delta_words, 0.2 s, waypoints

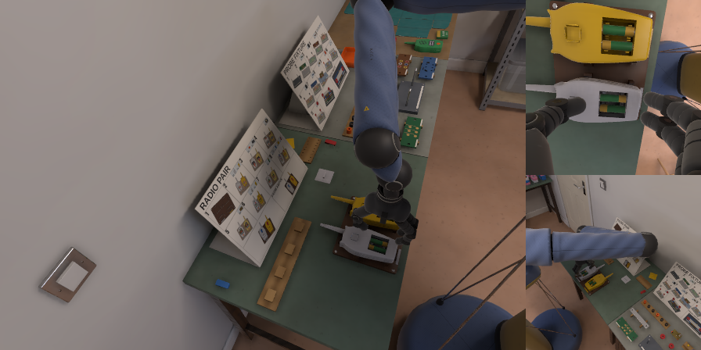R 209 882 461, 2 100 -1, 92 -2 -40, 78, tips 0 -49 171, 15 51 173, -15 51 173. Base. Camera 979, -12 78 62, 99 15 0

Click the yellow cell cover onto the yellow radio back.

R open 75t500463507i500539506m500539506 B500500500
